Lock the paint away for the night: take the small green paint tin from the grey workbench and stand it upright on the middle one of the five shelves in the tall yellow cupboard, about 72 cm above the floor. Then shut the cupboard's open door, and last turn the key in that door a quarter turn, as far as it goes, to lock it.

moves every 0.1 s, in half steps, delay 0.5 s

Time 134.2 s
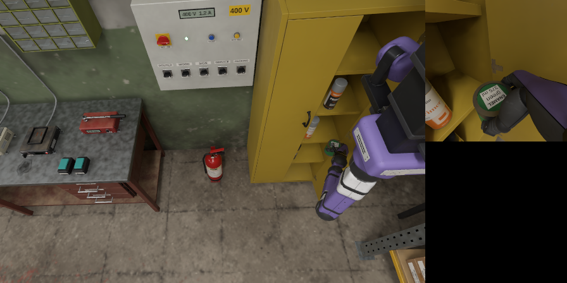C560 R671852440479577561595500532074t514504623i520595621m504591624r488589619l472590604e618791328

R504510587t506546488m500477497
R505508585
R506506579
R505508569
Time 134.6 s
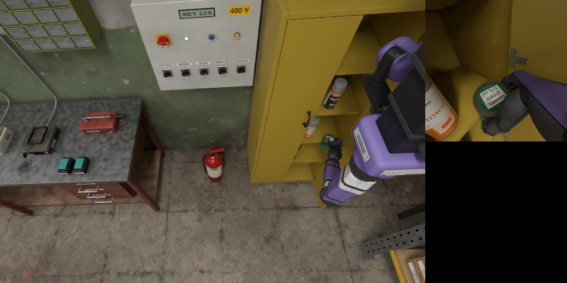C560 R671862457477577560594500535074t514504623i520595621m504591624r488589619l472590604e626792345

R503512548
R502514526
R501510507
hold
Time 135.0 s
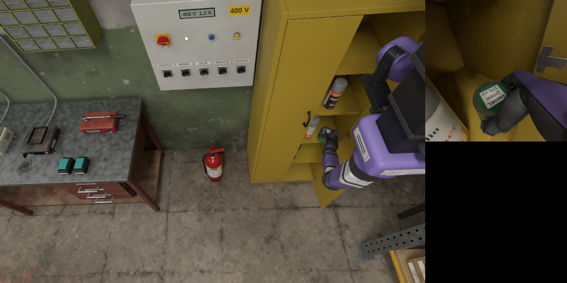C560 R672864474477577560594500535074t515504623i520595621m503591624r488589619l472590604e632788364

hold
hold
hold
R502500501
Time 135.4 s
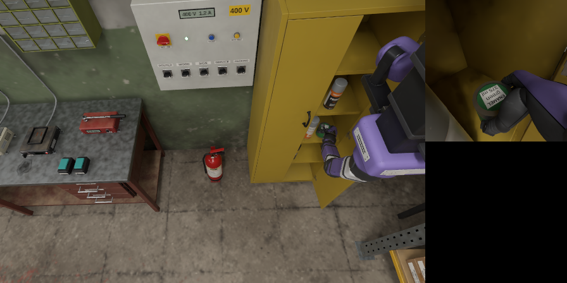C560 R672867481477577560594500535074t515504623i520595621m503591624r488589619l472590604e634784374

R502504501t503546488i501486502
R501508503
R500512500
R498496499
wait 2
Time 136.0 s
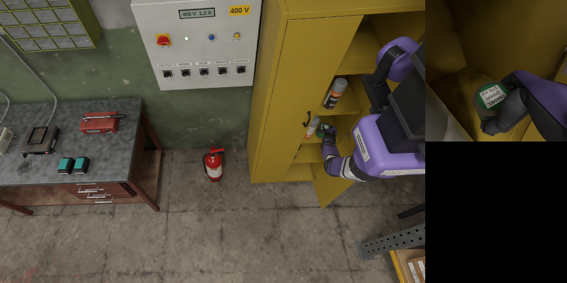C560 R672867481477577560594500535074t516504623i520595621m503590624r488589619l472590604e635783374

Rt501546488
hold
hold
R500500500t500527496i500493501m500488499
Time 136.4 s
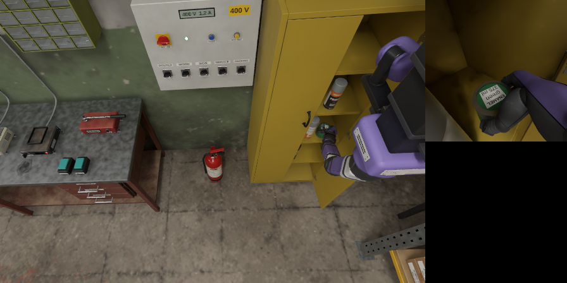C560 R672867481477577560594501535074t516504623i521595621m504590624r488589619l472590604e634784374

Rt500503500i500499500m500499500
Rt500498500i500501500m500501500r500502500l500501500
Rt500497500i500502500m500502500r500503500l500503499
Rt501497499i500503499m500503500r500505500l500504499
Rt501494499i500504499m500507500r500507500l500506497
Rt500489499i501507498m500511500r500512500l500508496
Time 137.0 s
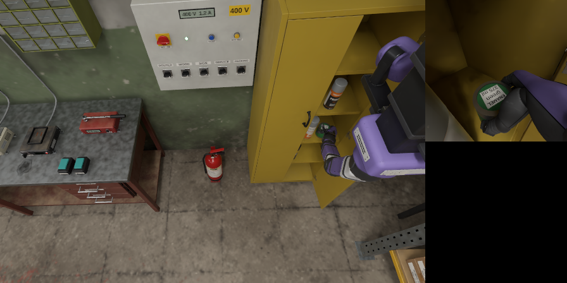C560 R672867481477577560594501535075t515503623i520596621m503592624r488589619l472590604e634783374

Rt500492499i501505498r500509500
Rt500497500i501501500m501504500
Rt500501500i500498501m501500499
Rt500502500i500497501
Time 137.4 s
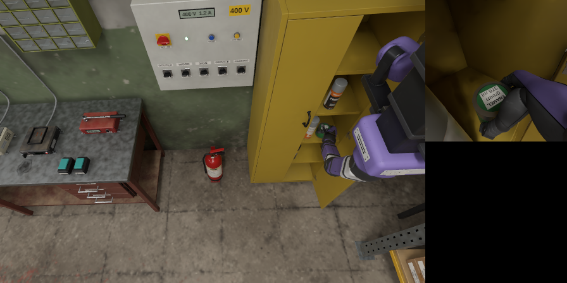C560 R672867481477577560594500535084t515498622i520600620m503595624r488595619l472594602e634784374

hold
hold
hold
R503480495t500499500i500501500m500501500r500501500
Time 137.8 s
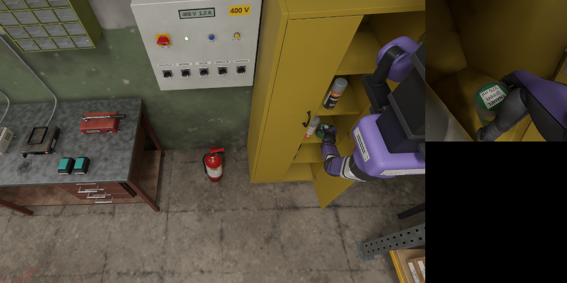C560 R672867481477577560594500535093t515491622i521604619m504603624r488604619l472600599e634784374

R504460484t500498500m500502500l500501499
R504446459
R503448433
R501466407
R497488391r500501500
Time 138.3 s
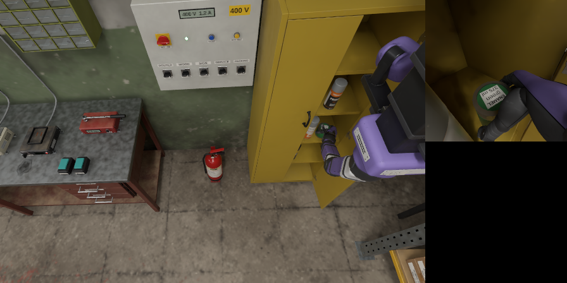C560 R672866481477577560594500535093t515492622i521602619m504603623r488604619l472600599e634784373

R494500382503504499500
R495502381504508500500
R495502381507516499500
R498502380510524499500t500499500i500501500m500501500
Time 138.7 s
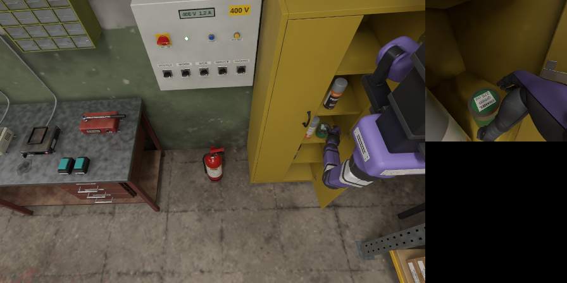C560 R673856469478577560594500535093t515491622i521603619m504604623r488605619l472601599e629790355

R496504383513532501500
R496504388514536499500
R496502400514538499500
R497502407514538499500
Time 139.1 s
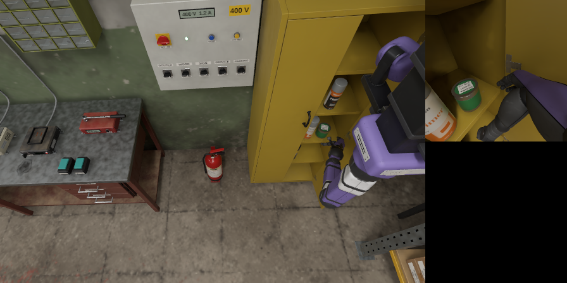C560 R672856442483575564596499527093t515491622i521603619m504604623r487606619l472601599e621792333

R497504414516540500500
R498504417514540499500
R502504419514538499500
R510502421514538499500
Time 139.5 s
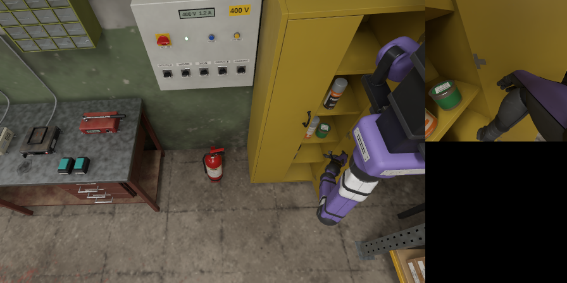C560 R672856423498570572600497506093t515490622i521604619m504605623r487606619l472601599e616789315

R529502422514538499500
R549502429514536499500
R558504450510528499500
R555502471505516498500
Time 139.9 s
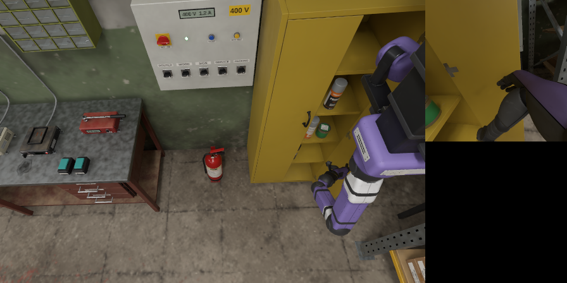C560 R673856405518562576598497479093t515490622i521604619m504605623r487606619l472601599e626787307

R552500488503510499500
R553500486
R557500493500504500500
R557498497
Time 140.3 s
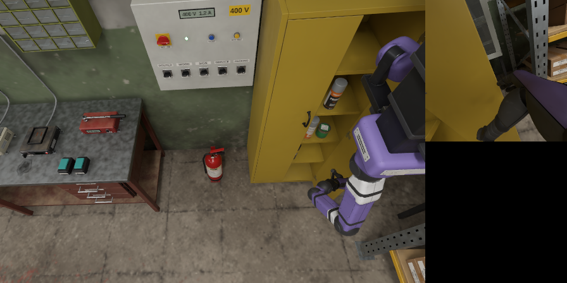C560 R683856391538554575589500455093t515490622i521604619m504605623r487606619l472601599e629787306

R556498502
R556498502
R571500505
R592500512
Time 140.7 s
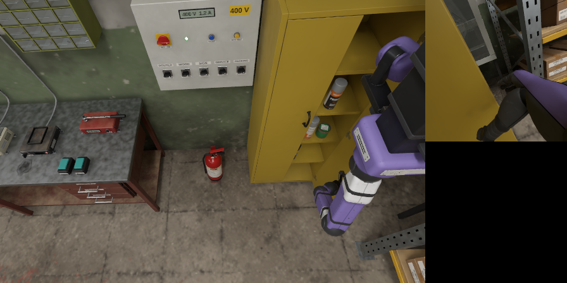C560 R693856389541553574588500452093t515490622i521604619m504605623r487606619l472601599e613787308

R585498531501502498500
R552498554
R509498567500500500500
R477500565499498502500
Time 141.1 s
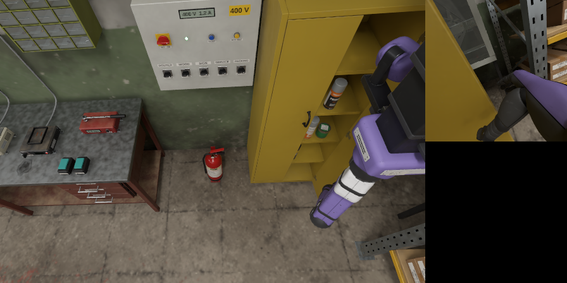C560 R705856389541553574588500452093t515490622i521604619m504605623r487606619l472601599e606789319

R451502539499496502500
R433500513500492500500
R421500495500488500500
R415500496500488500500i501496501
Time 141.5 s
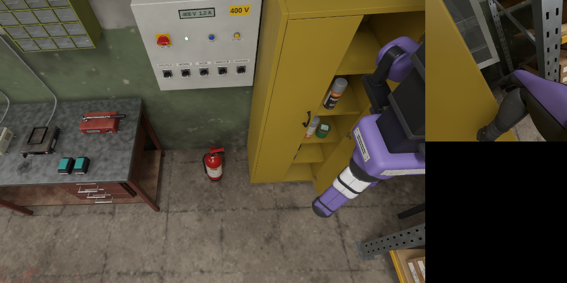C560 R716856399541553574587500452093t515490622i521604619m504605623r487606619l472601599e614791329

R413500500500486500500i501495502
R409500502500486500500
R413500504500484500500i501496502
R422500509502484501500i501496501
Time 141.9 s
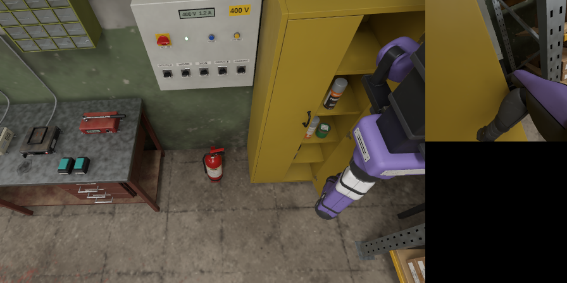C560 R704856402538553576589500455093t515490622i520607618m504605623r487606619l472601599e614790323

R428502506502484501500
R429502504500484500500i500501499
R430500511500484500500i500502499
R427500517500482500500i500502500
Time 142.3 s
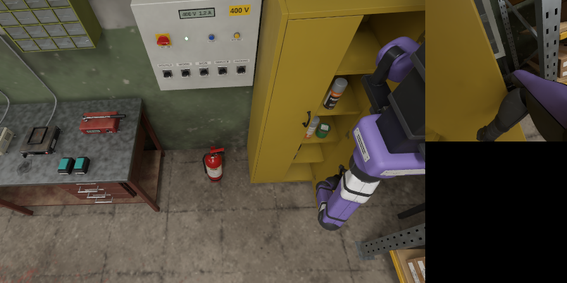C560 R685856402530553579593500464093t515490622i521602619m504605623r487606619l472601599e618788311

R420500524500480500500
R409502536500476500500
R403502551500472500500
R403500563500468500500
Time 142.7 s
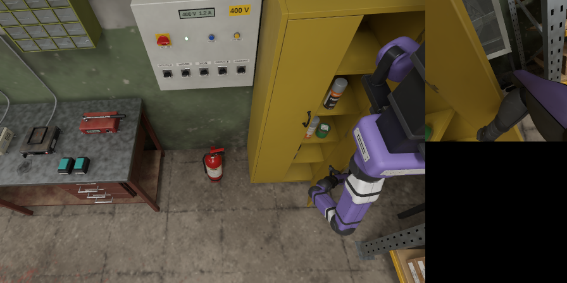C560 R672856403523553582596500473093t515490622i522602619m504605623r487606619l472601599e631787308

R411500574500466500500
R423498581500464500500
R437500584500466500500
R454498582500470500500
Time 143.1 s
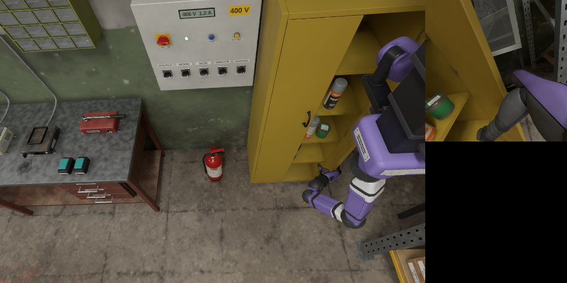C560 R652856411507553585600500492093t515490622i522604619m504605623r487606619l472601599e641788317

R467498576500474500500
R480498569500476500500
R487500561500478500500
R491500557500480500500
